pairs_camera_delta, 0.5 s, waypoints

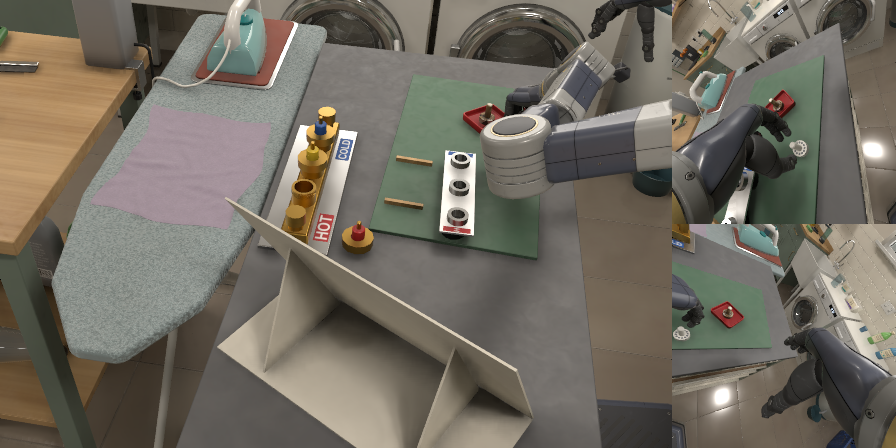R 540 -341 1435, -3 74 67, -67 -51 54, 96, tips 15 -12 123, 21 106 124, 4 106 125, -13 107 122, -28 104 102. L 366 -168 1430, -3 74 67, 35 64 -69, 29, tips 15 -25 124, 24 -69 125, 6 -69 125, -10 -40 66, -21 -40 60. Base. Camera 893, 3 -74 -67

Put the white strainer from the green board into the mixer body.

R: position x=+0 y=+0 z=+0 | L: position x=-1 y=+12 z=+14 rotation rx=-0.2 ry=-0.1 rz=-0.2 grip=-15 thumb thumb_x=+0 thumb_y=-8 thumb_z=+0 index index_x=+0 index_y=+8 index_z=+0 middle middle_x=+0 middle_y=+10 middle_z=+0 ring ring_x=+0 ring_y=-1 ring_z=-1 little little_x=-1 little_y=+0 little_z=-1 | base forward=+0 left=+0 turn_left=+0.0
